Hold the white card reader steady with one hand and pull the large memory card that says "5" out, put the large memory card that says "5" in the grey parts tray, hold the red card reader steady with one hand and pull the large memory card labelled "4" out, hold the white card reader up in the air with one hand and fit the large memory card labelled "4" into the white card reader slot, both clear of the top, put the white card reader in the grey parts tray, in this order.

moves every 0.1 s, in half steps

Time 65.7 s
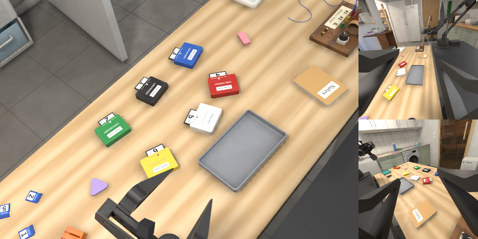C555 R574642409402508482482497598066 L490628311557508582574538444066

R499494502501500503500 L499492502502500501500
R493496501502498501500 L497492507503500503500
R480500501505496498500 L496496516501502509497
R460508497507490492500 L490502535498506516500
R437520491510482487500 L484510554493510523497
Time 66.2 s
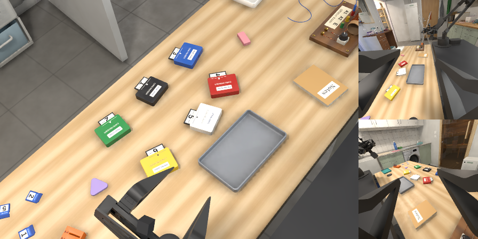C555 R573643408402510480480495598066 L490628312558511581572540443063

R414532484512474481500 L479520573489514532500
R393544476516468476500 L475528589485516537500
R381550469518464471500 L473532599483518543500
R375552466519462469500 L470534605482518544500
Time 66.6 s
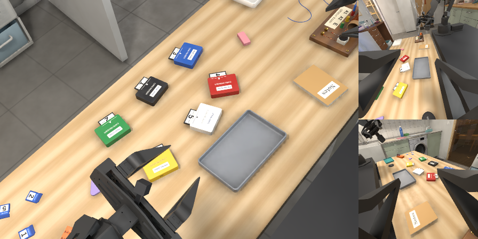C555 R559649405408524467464491593066 L486633324560528575560546434062

R374552466519460469500 L468534604483520547500
R373552468521460470500 L468536606483520547496
R372552469521460470500 L470536606483520547500
R371552471523460470500 L470536606483522547500
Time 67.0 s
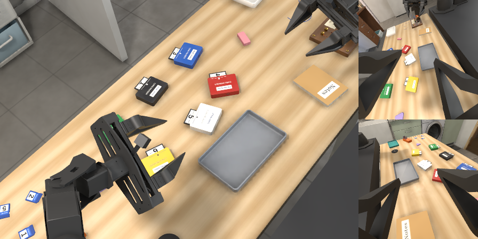C555 R543657400421540454446491584066 L482639337559548565543550425058

R374550470522460472500 L471532603485522548500
R378552470522458472500 L471528598486520546500
R379550468522458472500 L476522585488518540500
R378550470522458472500 L479518572488516534500
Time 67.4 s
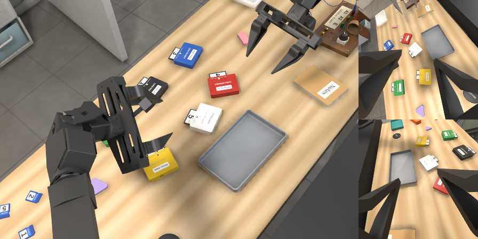C555 R522667395443560444427494568066 L476646354550569552520549415058

R380548471521458474500 L487510553492512525500
R388548474521460476500 L492502536496508516500
R404546476517466479500
R422542479516472483500
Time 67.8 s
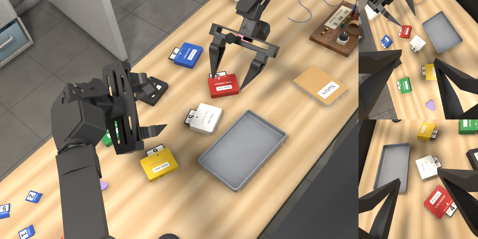C555 R505676391465573441414501551066 L474649360545577546511546412058

R443534486511480489500 L501486507
R460522492508488497500
R474510496
R484498498
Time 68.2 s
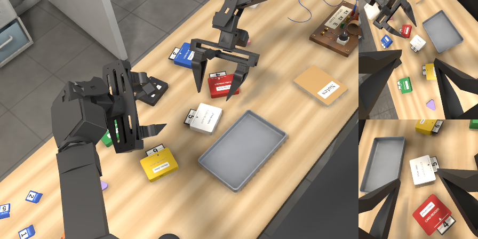C555 R499682389474577442410504544066 L474649360545577546510546412058

hold
hold
R492484499500498504500
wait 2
R493486506 L501486509506502502500
R494490515503498503500 L499486513507504505500
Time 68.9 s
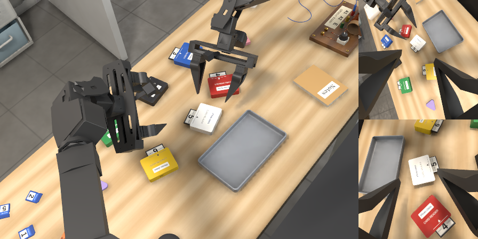C555 R498683389475578442410503544066 L474649360545577546510546412058

R494490519 L500488515509504506500
R493490523503498503500 L502488516509506506500
R494490521503498503500 L502488516
R492490519503496503500 L502488516509504504500
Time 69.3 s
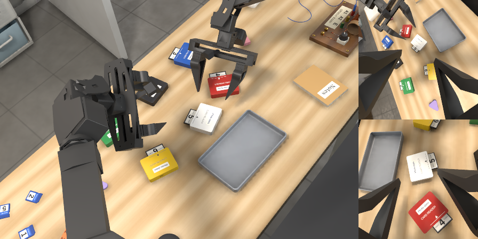C555 R498684392476578443410503543066 L474650362544577546507548412058

R492490514 L501488513507504503500
hold
hold
L503484508
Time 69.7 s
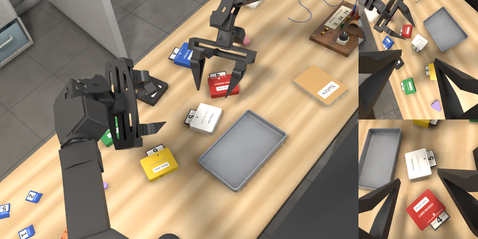C555 R498684393477579443409503542066 L474650362544577546505549413058

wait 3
R492492499501500503500
R491498496503500503500
R487510490506502502500
R482518486507502503500
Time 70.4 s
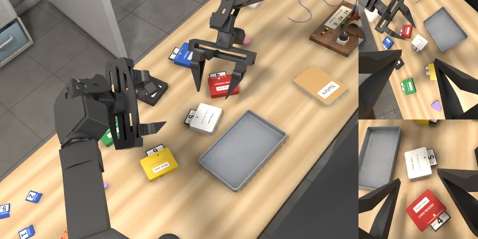C555 R498686393477580444409503542066 L474650363544577546505549413058

R481526484508502501500
R481526484508500501500
R482524486507500503500
R484518487507500503500
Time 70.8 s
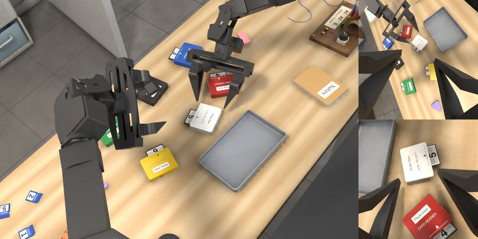C555 R497692391478582447409503542066 L474650363544577546505549413058

R484510491
R485504494
hold
R488490497500500504460
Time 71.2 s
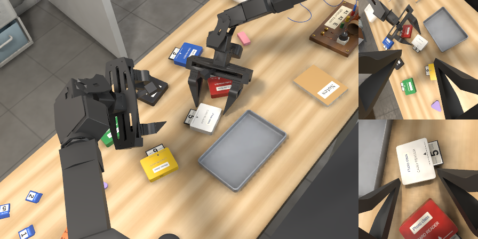C555 R497696390479583449409503542066 L474650363544577546505549413058

R488486497500500504460
R487486499500500504460
R489486500500500504490
R490486498500500504490
R490484498500500504490
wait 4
R487456501501500507500 L502486505
R482428501502500512500 L504488506
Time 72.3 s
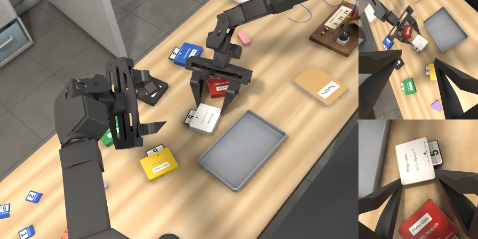C555 R496696389478583449410503542054 L474650363544577546505549413058

R482408501504498512500 L509492506
R483388500505496515500 L510494506504502500500
R483374495509492521500 L512498507
R484372491515486528500 L514500508
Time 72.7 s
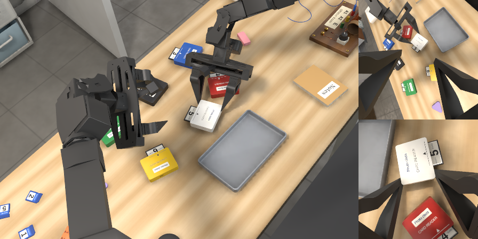C555 R497691390479584450409502541054 L475650363544577546505549413058

R486380488521480532500 L514500508504502502500
R489392485526476537500 L514500508504504502500
R489400485530474538500 L512498507
R490404483531472541500 L512500507504504502500
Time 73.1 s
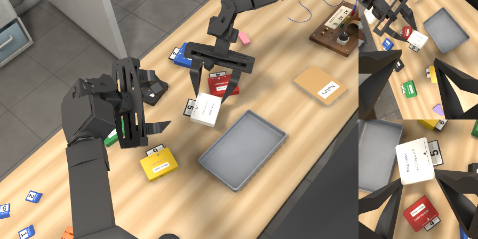C555 R496682388474587458405486529054 L477652364545577546503550413058

R490404483531472541500 L511498509
R490404483533472541500 L513496510506502502500
R490404483533472541500 L514496508506502502500
R490404481533470541500 L514496508506502502500
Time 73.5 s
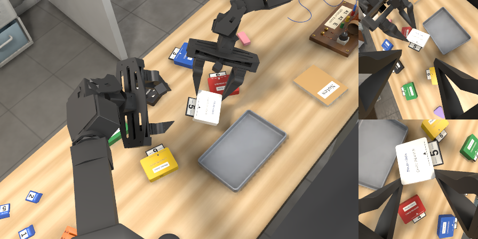C555 R496676386466588468406468511054 L478653365544577546502550414058

R490406481533470541500 L512498507506504502500
R490406481531470541500 L512500507
R490406481531472541500 L512502507
R492404482531472541500 L515502506504502502500
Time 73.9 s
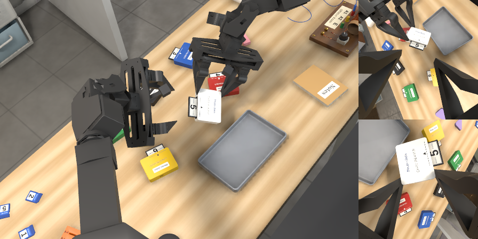C555 R495671383457587476412454489054 L479654365544577546500551414058

R494406483529474540500 L517502507
R493408484526476537500 L519504508
R495416487521480532500 L518506509
R494424489515484528500 L518506509503500499500
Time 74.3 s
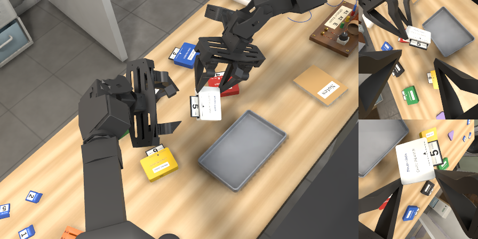C555 R495665381448584482422445470054 L481655366544577546499552414058

R497432492 L514502508
R498438495504494517500 L512500507
R497440497
hold
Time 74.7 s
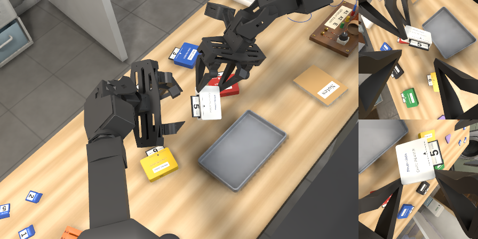C555 R495664380445582483426443464054 L483657367544577546499552414058

hold
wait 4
L507492505504500500500
L510494508506500502500
L515502511507500503500
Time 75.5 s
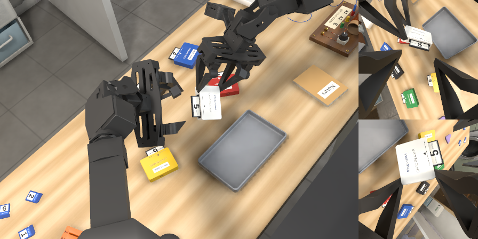C555 R495664380445582483426443464054 L483657367544577546500552414058

L521508513507498505500
L524514514507498505500
L524512514507498503500
L524506516
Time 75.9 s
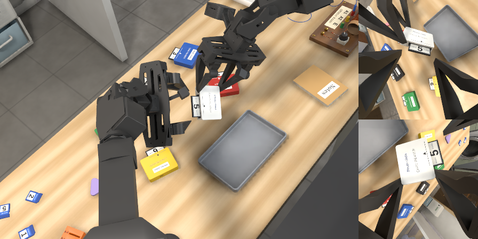C555 R495664380445582483426443464054 L486659369542577549499554416058

L521498517506498500500
L517496516
L514492514
hold
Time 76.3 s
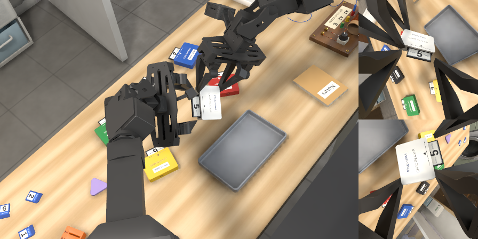C555 R495664380445582483426443464054 L488662370541576550499555416058

L506486511504500500460
L504482510504500500460
L503482508504500500460
L503482508504500500490
L503482508504500500490
L503482508504500500490
R495444496499500513500
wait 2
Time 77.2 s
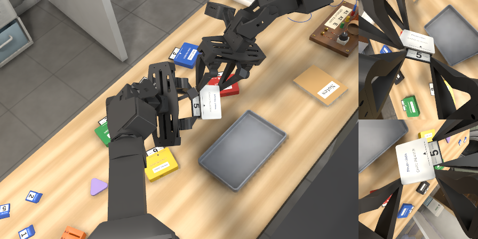C555 R495664381445582483426443464054 L489662371541576550499555416042

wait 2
R497466501501500507500 L487452505510498502500
R500484506501498503500 L472428504514496503500
R501492509502498501500 L466420503514494503500
R503498510503498499500 L461416501516494504500
R504502512505498498500 L455414503
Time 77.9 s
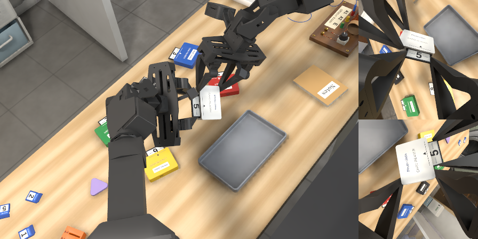C555 R495664380445582483426443465054 L489662370541577549499554416042

R505506515 L451412504518492503500
L449410503
hold
L449410503
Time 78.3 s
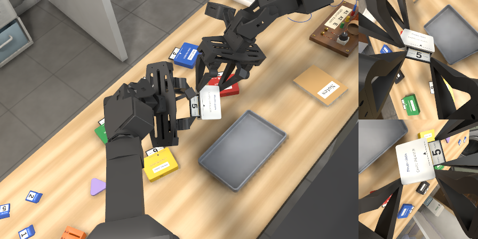C555 R495664381445582483426443465054 L487661370541576549499555416042

L451412504517492505500
hold
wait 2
R500494500
L497440503
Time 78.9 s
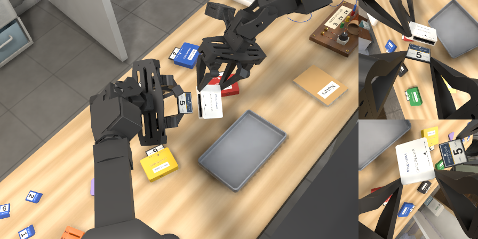C555 R496665382447583485425445463054 L482658370539576552501556417042

R501496503496504498500 L496442498511498500500
R504498506493508497500 L495446491508494497500
R507500514486514492500 L492452482505490493500
R511504522480520490500 L493460469502484490500
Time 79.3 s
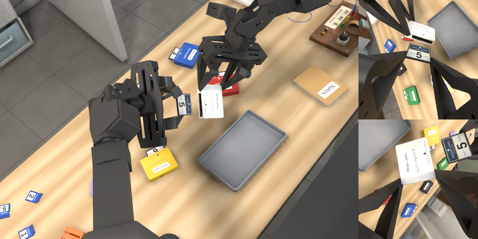C555 R496666383448584483422446468054 L482658368539576552504555416042

R515510528476526486500 L495470459497476486500
R516516530473530482500 L503478451495470481500
R511516531469532481500 L515486452492466477500
R507514526469534481500 L528494457488464476500
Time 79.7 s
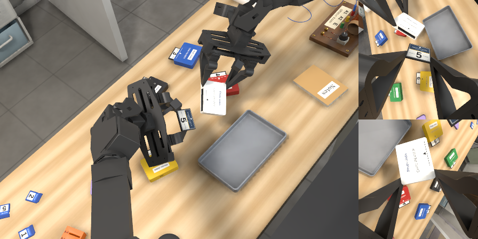C555 R499669387454586479414451489054 L483662361539576551523546414042

R498512521467534480500 L540500465488462476500
R490510513468534483500 L553506472486464475500
R484510508468534483500 L559522477485464474500
R481510505468534483500 L563538478482464475500
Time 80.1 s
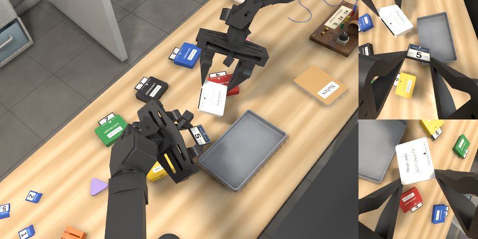C555 R499674389460587472408462513054 L490670356540577550545530416042

R480512502467532480500 L561538482480464475500
R478512500466532482500 L559538483480464475500
R478512500466532482500 L553540487480466475500
R478510502468534483500 L548548489483468478500
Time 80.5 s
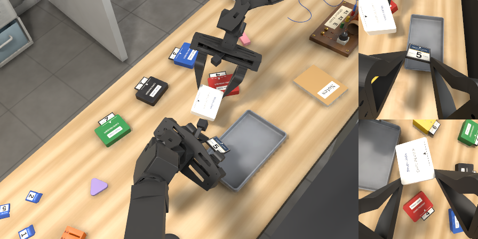C555 R497678389465587464409478535054 L499677353541577548564514424042

R478510502469534481500 L538552492487476484500
R478510500468532483500 L528556494492482488500
R477518499471528486500 L519556497
R478524500476524490500 L511554500497494497509
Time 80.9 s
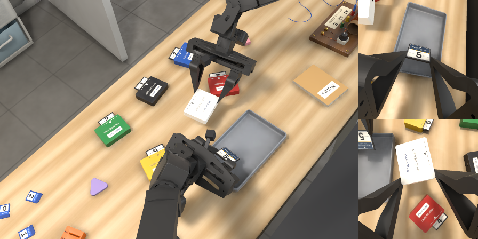C555 R495683389468584456415495552054 L503686352541577548571506430042

R484536502483518493500 L506546502
R488546502489512495500 L504536502
R490546503 L501522503
R492542503 L501512503
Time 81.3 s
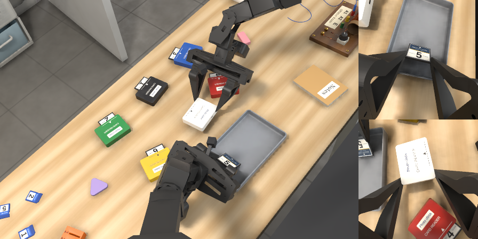C555 R494692389469583453418501557054 L503692352541578548572505430043

R493530501 L497506501
R495520502 L494506500502498501500
R497510501 L492506499
R496502500 L492508499
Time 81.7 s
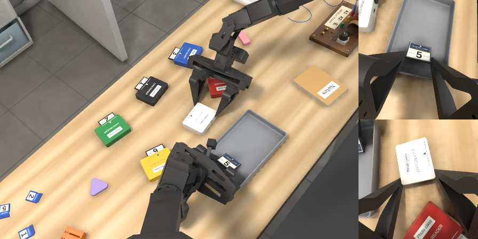C555 R494696389469583453418501557054 L503693352541577548572505431043

L492506499
R497498501 L492506499500498500507
hold
R497498501502500501512 L493502501500498500510
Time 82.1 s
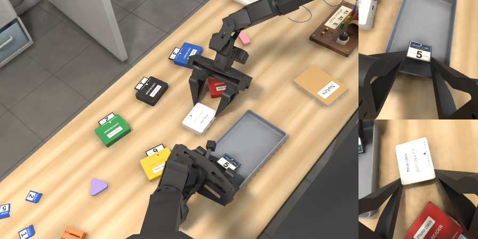C555 R494696389468582453418501557054 L503694352541577548572505431043

hold
hold
hold
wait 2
R488458502501500507500 L496466509506500500500
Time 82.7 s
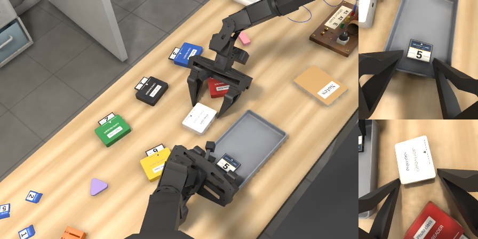C555 R494696389469583453418502558066 L502694351541578548572504431053

R482428501502500512500 L498438516511500500500
R484412502502502512500 L496416520513500501500
R488398504502502512500 L497394523515502500500
R492388510501510513500 L492380525518506503500
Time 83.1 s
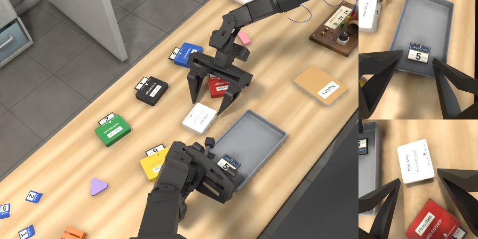C555 R494693390469583454419502559066 L502689352541578548572505431053

R500390515502516512500 L484376524519510506500
R512406524503526510500 L472376525524518510500
R517420533503536510500 L462376530527524513503
R524432538503542510500 L451376534532530517500
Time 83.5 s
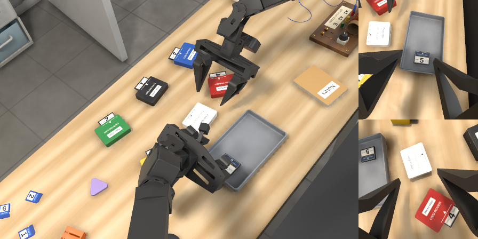C555 R497686392463584459428502569066 L499678354542576549564513425056

R528438542503546510500 L446380536533534520500
R532442543505548509500 L440390536532536522500
R536446545505550509500 L438402535530538521500
R535446542505548509500 L438408535528538520500
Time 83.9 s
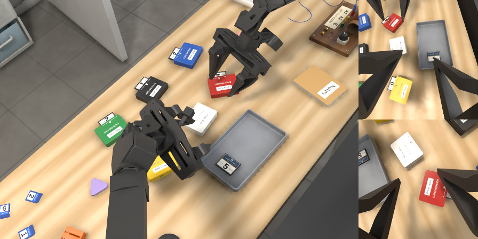C555 R503685398456585470446502584066 L491669357544575550548527417056

R534448538503548510500 L440414536527536519500
R535448536503546508500 L440420536524536521500
R533450535503546508500 L441426534524536521500
R530452532503542508500 L445430529523532518500
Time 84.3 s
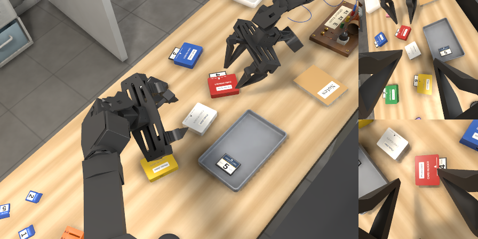C555 R510684404451586485473502596066 L481656363546574550524543413056

R525454528505536509500 L451436525520526515500
R517456522504526510500 L464448520515520511500
R508458516504518510500 L474460515511514509500
R503458510503510510500
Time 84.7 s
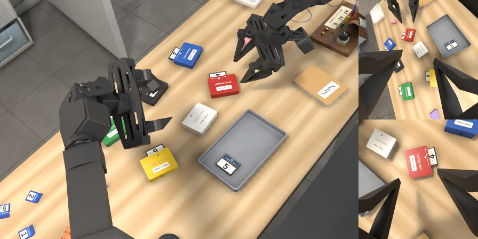C555 R514683408449586494488500599066 L476651365547573549512550414056

hold
hold
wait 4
R489482500502500505500
R487502499502500501500
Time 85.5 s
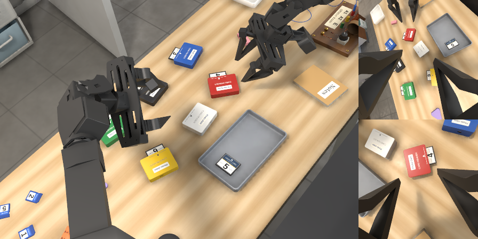C555 R515683408450586495490500599066 L476650365547573549511550414056

R484518498501502498500
R479532498500502494500
R477536497502500494500
R477534497502500494500
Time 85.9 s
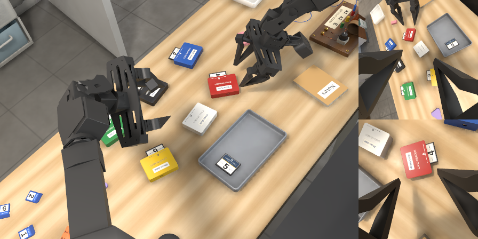C555 R514688408453588495491500600066 L476650365547573549511550414056

R478528495502500496500
R480524496502500496500
R482516497
R483508500
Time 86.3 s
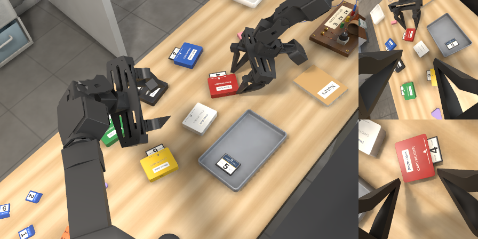C555 R512694408456590496491500600066 L476650365547573549511550414056

hold
R487494499501500503460
R487490499501500503460
R489488500501500503460
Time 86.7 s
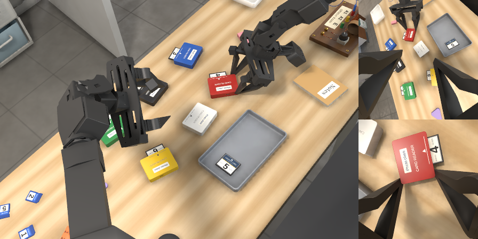C555 R512695408457590497491499600055 L476650365547573549511550414056

R489488500501500503490
R489488500499500502490
R489488500499500502490
hold
hold
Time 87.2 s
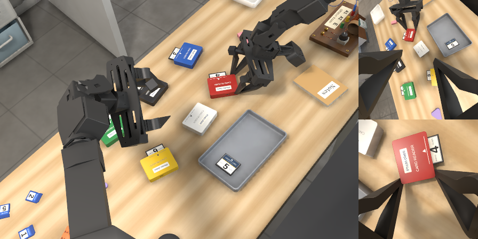C555 R511695408457590496491500600054 L476650365547573549511550414056

R491490501500500504500
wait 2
R491490501
hold
R491486501
R487462501501500507500 L499486502
R482436501503500510500 L501490503504502500500
R481416499504498512500 L506492502504504500500
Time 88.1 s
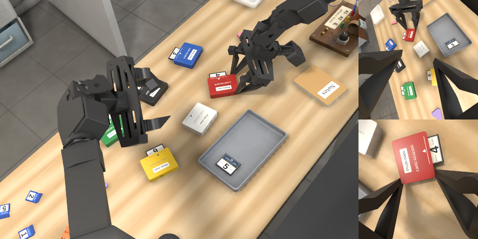C555 R512695408458591497491499600054 L476650365547573549511551415056

R480396496505494513500 L510496502504506502500
R476386490509488515500 L510498502506506502500
R477388486514480512500 L513498501506508502500
R476400479521474513500 L512498503507508503500
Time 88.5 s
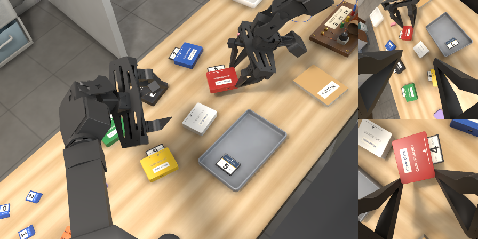C555 R511686406458591498485495599054 L477651365548573549507552415056

R476408475527466513500 L511498505507508503500
R473416470531462515500 L511498505507508503500
R473418470533460514500 L513498505507508503500
R473420470533460514500 L513498505507508503500
